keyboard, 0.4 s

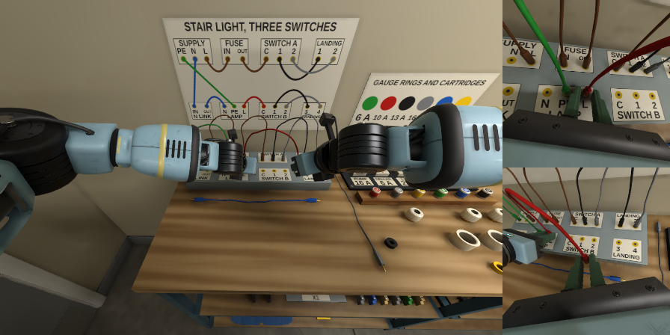R 132 323 364, -24 74 63, 94 1 34, 12. L -28 407 451, 12 74 67, 98 -1 -18, 21. Base. Head 0 42. Camera 470, 0 67 74, 100 0 0

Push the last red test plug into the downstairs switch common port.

R> x12 L> a1 r2 s2 z7
